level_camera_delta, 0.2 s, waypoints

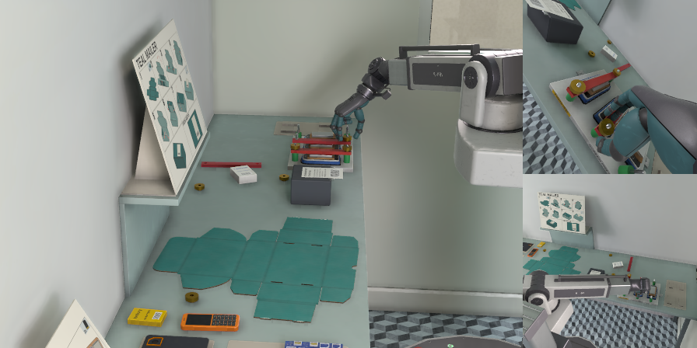R 275 872 2551, 1 100 1, -97 1 -24, 38, tips 15 20 122, 24 74 123, 6 74 123, -9 32 79, -18 32 70. Base. Camera 941, 0 37 93, 100 0 0

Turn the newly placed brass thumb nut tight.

R500500501499452500498t500501500i500500500m500500500r500499500l500500501 B500500500
